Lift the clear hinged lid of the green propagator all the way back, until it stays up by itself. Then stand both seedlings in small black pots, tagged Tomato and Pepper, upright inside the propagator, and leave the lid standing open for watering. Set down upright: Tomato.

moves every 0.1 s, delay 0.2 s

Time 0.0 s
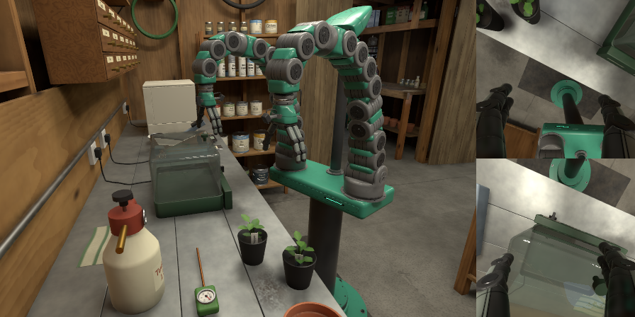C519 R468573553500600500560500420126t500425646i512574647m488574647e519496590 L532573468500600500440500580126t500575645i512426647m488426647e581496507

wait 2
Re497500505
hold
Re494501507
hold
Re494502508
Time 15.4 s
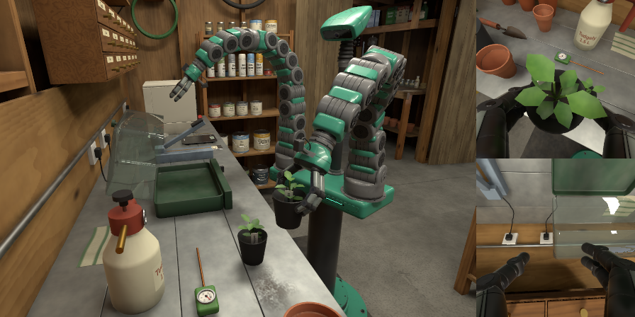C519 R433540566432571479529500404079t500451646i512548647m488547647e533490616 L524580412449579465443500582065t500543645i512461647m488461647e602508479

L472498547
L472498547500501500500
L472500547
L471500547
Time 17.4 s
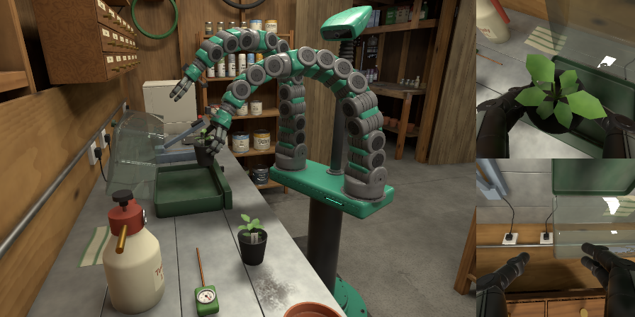C519 R433540566432570479529500404079t500451646i512548647m488547647e533490616 L467580510449579465444501583065t500543645i512461646m488461647e561511554

L475511541
L478521536
L481531531500501500500
L484538525
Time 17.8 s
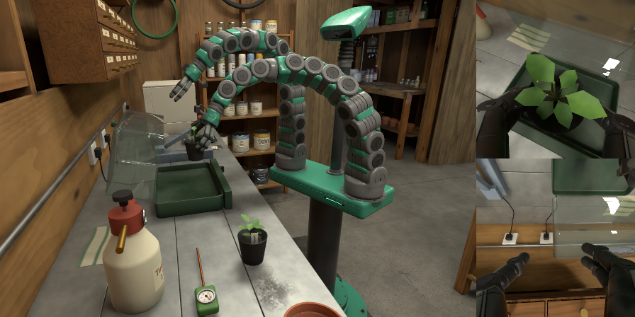C519 R433540566432570479529500404079t500451646i512548647m488547647e533490616 L456585528449579466445500583065t500543645i512461646m488461647e553519563

L488542520
L492541514
L494536510
L497527505
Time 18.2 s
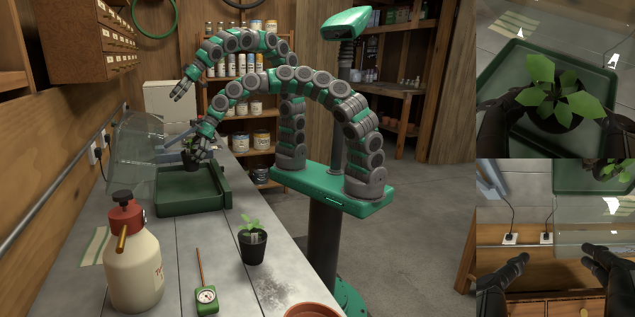C519 R433540566432571479529500404079t500451646i512548647m488547647e533490616 L450603537449579466445501584065t500543645i512461646m488461647e547530569

L499519501
L500510500
L500505500
hold
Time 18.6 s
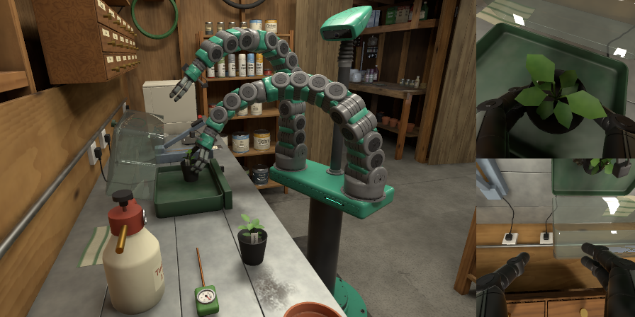C519 R433540566432571479529500404079t500451646i512548647m488547647e533490616 L450611538449579466445500584065t500543645i512461646m488461647e545535570

hold
L500501499t500485498i500512498m500513498
Lt500495500i500504500m500504500
Lt500501500i500499500m500499500
Lt500501500m500498500
Lt500501500i500498500m500498500
Lt500501500i500498500m500498500
Lt500503500i500496500m500497500
Lm500497500
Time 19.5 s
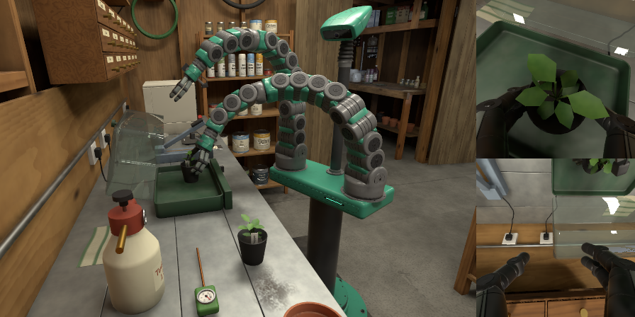C519 R433540566432571479529500404079t500451646i512548647m488547647e533490616 L450611538449579466445500584070t500546645i512459646m488459647e545535570

Li500498500
Lt500499500i500498500m500497500
L500499500t500500501i500496500m500496500
L502497501t500506500i500491500m500491500
L504494503t500510500i500488500m500488500
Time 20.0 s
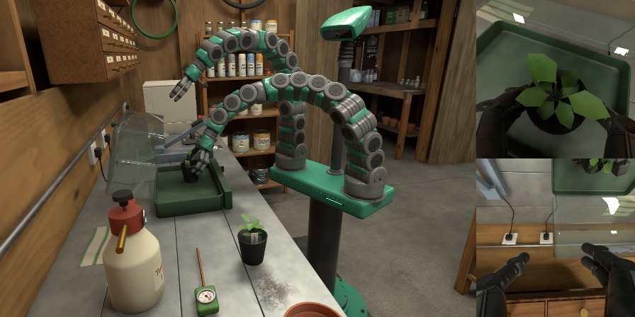C519 R433540566432571479529500404079t500451646i512548647m488547647e533490616 L450611538449579466445500584077t500548646i512454647m488454647e545535570

L509486506
L514478509
L519471512
L523468511
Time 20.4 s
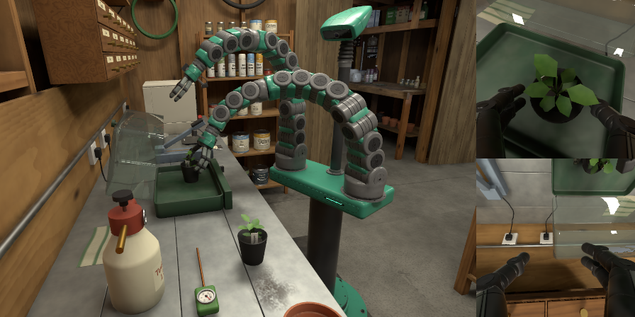C519 R433540566432571479529500404079t500451646i512548647m488547647e533490616 L454604541448579466446500584097t500558645i512444647m488444647e549531573

L526470502
L527477489500500499500
L527487473500500499500
L526493463
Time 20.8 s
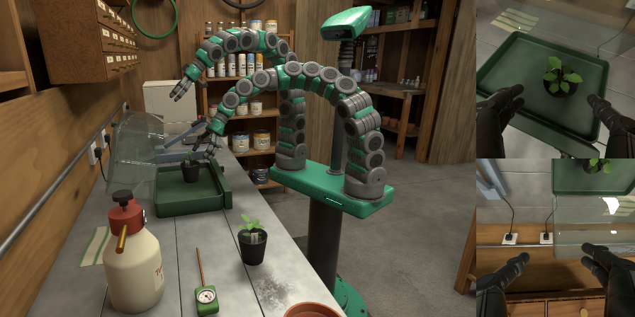C519 R433540566432571479529500404079t500451646i512548647m488547647e533490617 L464593541448579467446499584097t500558645i512444647m488443647e560522576

L526499454500500499500e515482472
L526502452e513483467
L526503450499501499500
L527502449
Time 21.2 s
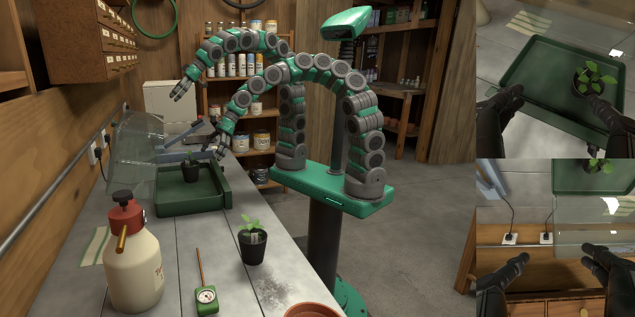C519 R433540566432571479529500404079t500451646i512548647m488547647e533490617 L476592521447579468447499585097t500558645i512444647m488443647e567514564

L526501449
L526501450
L527503450499500499500
L525502450
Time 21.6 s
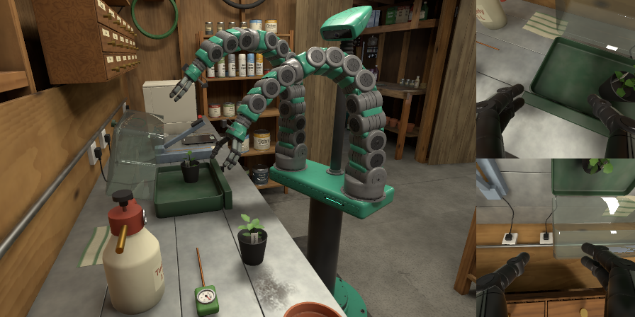C519 R433540566432571479529500404079t500451646i512548647m488547647e533490617 L485592502447579468448499585097t500558645i512444647m488443647e573509548

L525501450500501500500
L526502450
L526502451
L526502451499500500500
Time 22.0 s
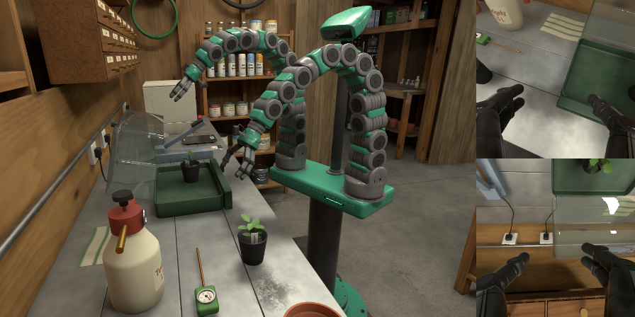C519 R433540566432571479529500404079t500451646i512548647m488547647e533490617 L496593481447579470449499586097t500558645i512444647m488443647e581506529

L526501451
L525501451499501500500
L525501451
L526502451
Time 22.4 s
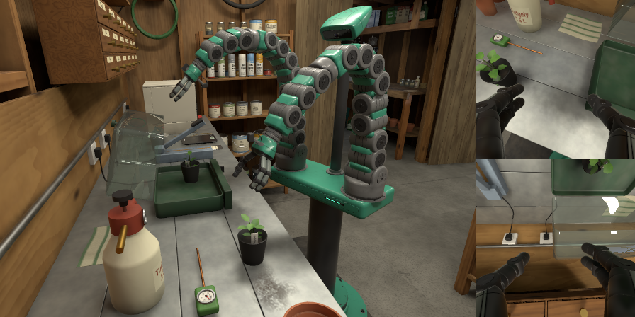C519 R433540566432571479529500404079t500451646i512548647m488547647e533490617 L507594460446579470450499587097t500558645i512444647m488443647e590506511

L526502451
L525502452500501499500e523508460
L522502457e521508464
L519501463499500500500e517508472
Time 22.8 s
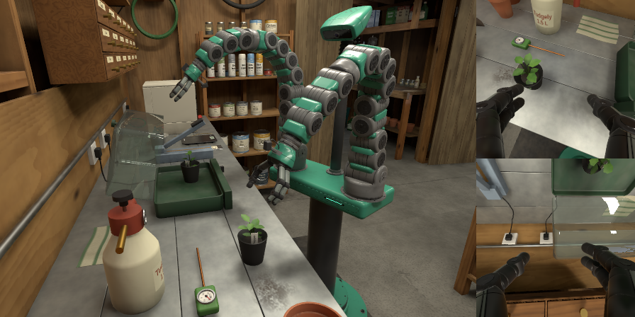C519 R433540566432570479529500404079t500451646i512548647m488547647e533490617 L519595438446579471452499588097t500558645i512444647m488443647e599508493

L513500474
L508500484
L504500493
hold
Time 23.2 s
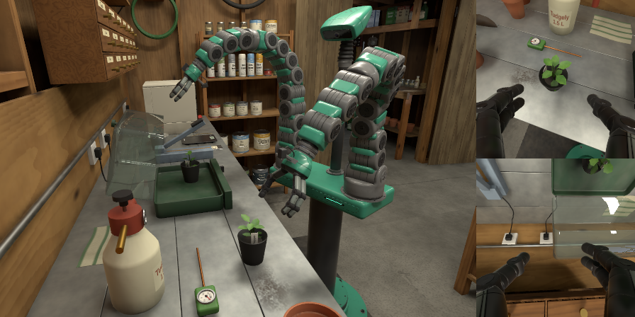C519 R433540566432571479529500404079t500451646i512548647m488547647e533490616 L523595428446579471452500588097t500558645i512444647m488443647e605511484

L500500500
hold
hold
L497503499
L494507497
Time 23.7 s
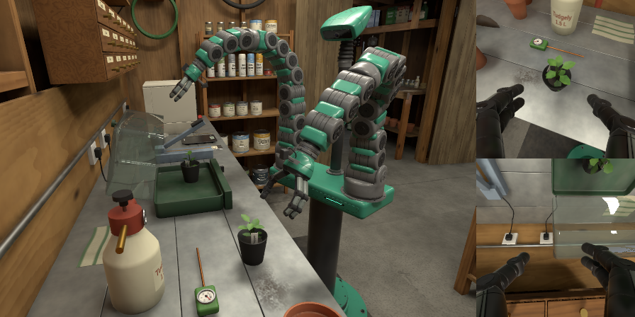C519 R433540566432571479529500404079t500451646i512548647m488547647e533490616 L524595427446579470452500588097t500558645i512444647m488443647e605511484

L490514494
L486521492
L482527490
L479530488
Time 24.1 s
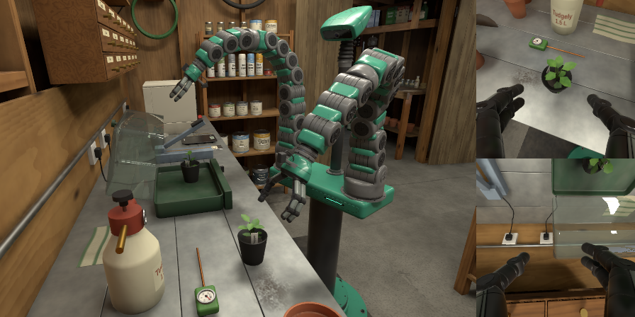C519 R433540566432570479529500404079t500451646i512548647m488547647e533490616 L521599426446579470452500588097t500558645i512444647m488443647e600514480

L479530488
L480529489t500495500i500503500m500503500
L484522492t500490500i500509500m500508500
L489517494t500487500i500512500m500512500
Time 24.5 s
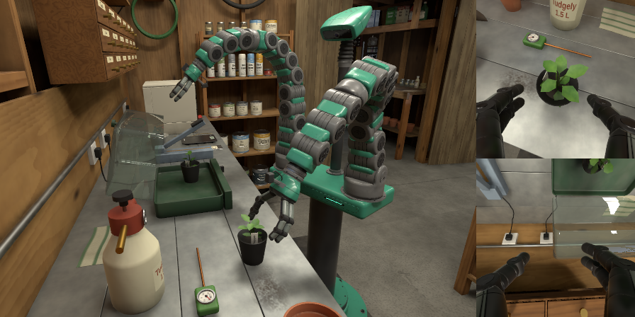C519 R433540566432570479529500404079t500451646i512548647m488547647e533490616 L512612421446579471452500588097t500558645i512444647m488443647e590523473

L493512497t500491500i500512500m500512500
L496507498t500495500i500512500m500512500
Lt500504500i500502500m500502500
Lt500493500i500509500m500508500
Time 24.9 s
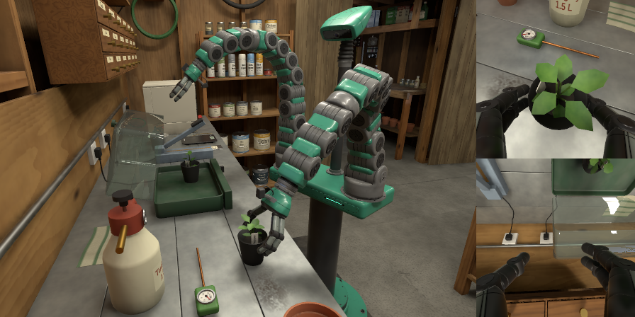C519 R433540566432570479529500404079t500451646i512548647m488547647e533490616 L508618419446579470452500588073t500546645i512456646m488455647e586527471

Lt500480498i500516498m500515498
Lt500469494i500525495m500524495
Lm500521496
L500496500t500470493i500526494m500524495
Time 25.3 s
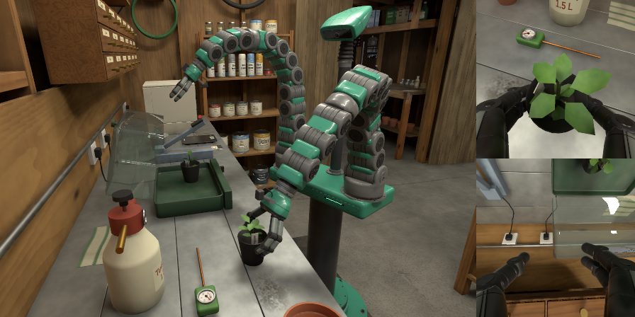C519 R433540566432571479529500404079t500451646i512548647m488547647e533490616 L507618418446579470452500587066t500544645i512460646m488462646e586527471

L499491501t500472494i500525495m500522496
L497484505t500474495i500524496m500521496
L494478511t500475496i500523496m500520497
L489473519t500476496i500522496m500519497
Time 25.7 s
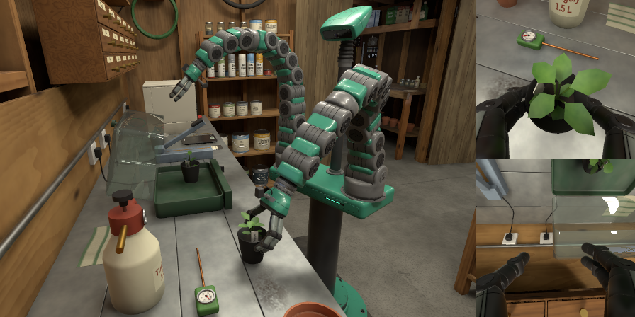C519 R433540566432571479529500404079t500451646i512548647m488547647e533490616 L507614420446579470452500588065t500544645i512460646m488462646e586525472

L484471526t500477496i500521496
L479471534
L477472539i500521497m500518497
L476475542
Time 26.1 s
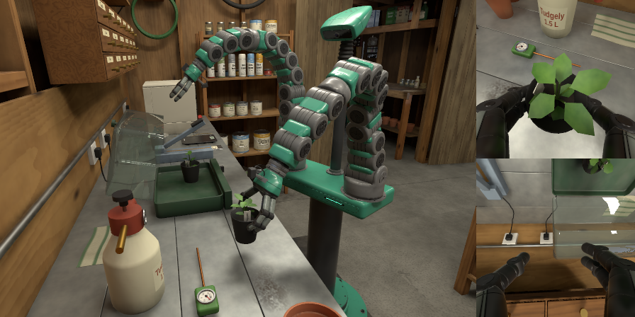C519 R433540566432571479529500404079t500451646i512548647m488547647e533490616 L501603430446579470451500587066t500544645i512460646m488462646e582517484

L475479543
L473486544
L473491545
L473496546
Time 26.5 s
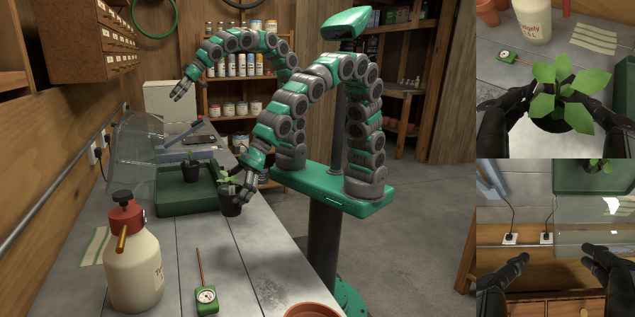C519 R433540566432571479529500404079t500451646i512548647m488547647e533490616 L490595448446579470451500587066t500544645i512460647m488462646e575511501

L472498547e481500534
L472499548
L472499548
L472500548
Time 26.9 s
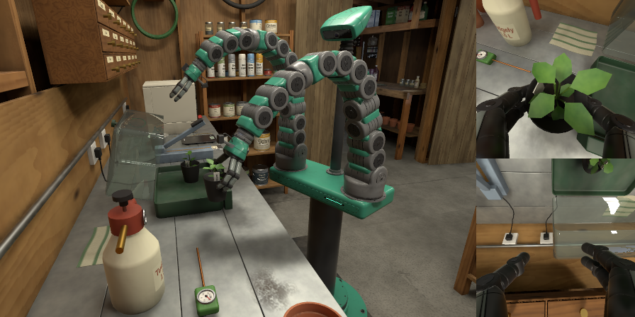C519 R433540566432571479529500404079t500451646i512548647m488547647e533490616 L477594471446579470451500587066t500544645i512460647m488462646e566511516

L472501547
L473504546
L475509545
L477516541
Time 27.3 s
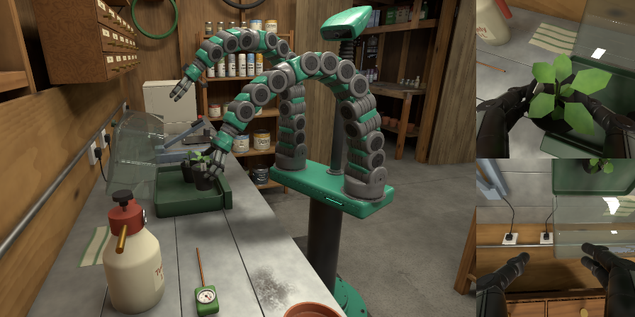C519 R433540566432571479529500404079t500451646i512548647m488547647e533490616 L467594488446579470451500587066t500544645i512460647m488462646e557514533

L480521535
L485524526
L490525517
L495523509
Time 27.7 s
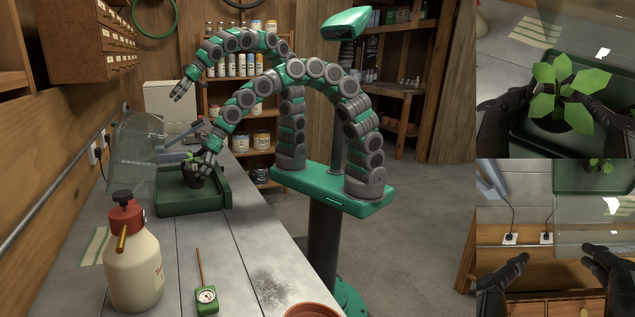C519 R433540566432571479529500404079t500451646i512548647m488547647e533490616 L458604504446579470451500587066t500544645i512460647m488462646e550521544

L498518503
L500510501
L500505500
hold
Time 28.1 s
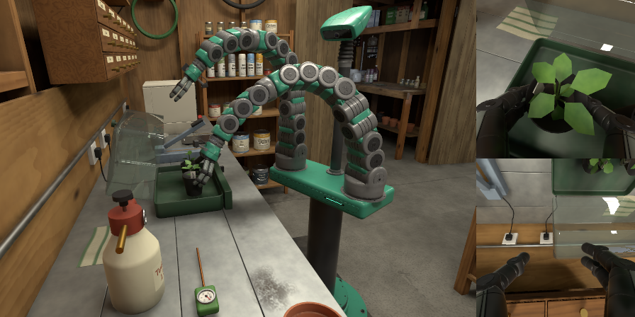C519 R433540566432571479529500404079t500451646i512548647m488547647e533490616 L457610505446579470452500587066t500544645i512460647m488462646e547525546

hold
L501500500
hold
Lt500483498i500516498m500513498
Lt500494500i500505500m500505500
Lt500501500i500499500m500499500
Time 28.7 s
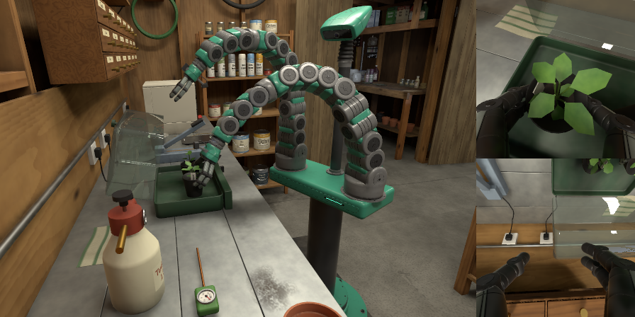C519 R433540566432571479529500404079t500451646i512548647m488547647e533490616 L457611505446579470452500588069t500546645i512459647m488460647e547525546

Lt500501500i500499500m500499500
Lt500501500i500498500m500498500
Lt500502500i500498500m500498500
Lt500503500i500497500m500497500
hold
Lt500502500i500496500m500495500
L502498501t500507500i500491500m500490500
L505493503t500511500i500487500m500486500
L510485506t500508500i500490500m500489500
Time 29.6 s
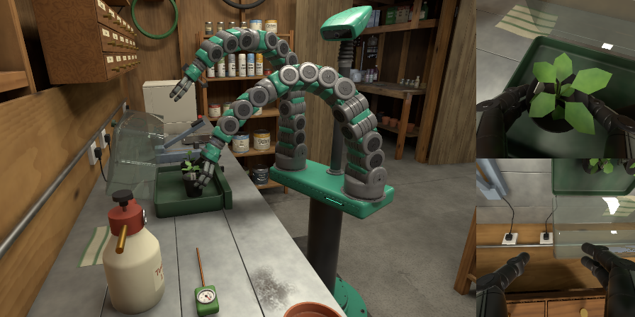C519 R433540566432571479529500404079t500451646i512548647m488547647e533490616 L458610505446579470452500588080t500550645i512453647m488454647e547525546

L516477509
L523468512
L528461515
L534460517
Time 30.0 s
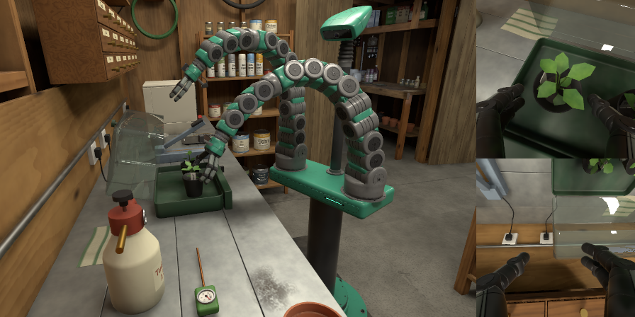C519 R433540566432571479529500404079t500451646i512548647m488547647e533490616 L464602509446579470452500587097t500558646i512444647m488443647e555519550

L538464517
L539471516
L535477513
L526484510
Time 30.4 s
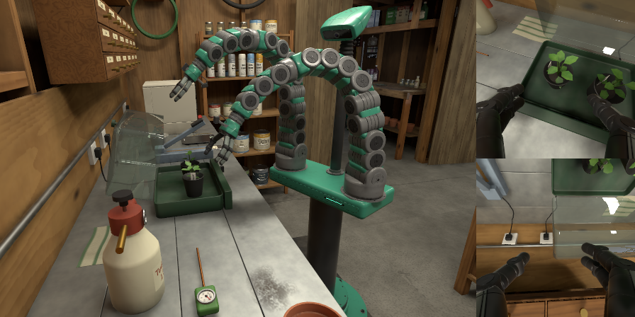C519 R433540566432571479529500404079t500451646i512548647m488547647e533490616 L482586516445578470452500588098t500558646i512444647m488443647e573509557

L517490506e517491503
L508495503e508495499
Le501498499
hold
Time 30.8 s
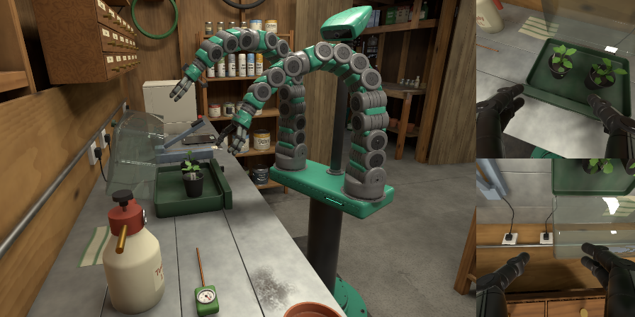C519 R433540566432571479529500404079t500451646i512548647m488547647e533490616 L488582518446578470452500588098t500558646i512444647m488443647e582505559

hold
hold
hold
hold
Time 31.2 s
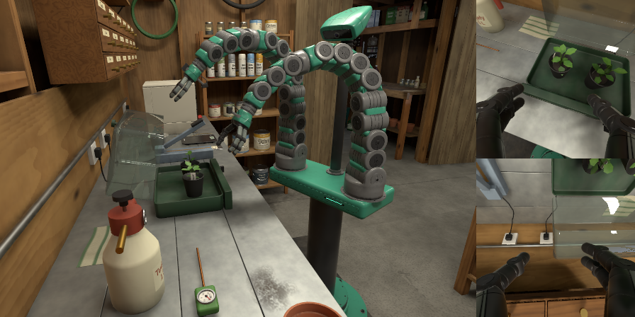C519 R433540566432571479529500404079t500451646i512548647m488547647e533490616 L488582518446579470452500588098t500558646i512444647m488443647e581505559

hold
hold
hold
hold
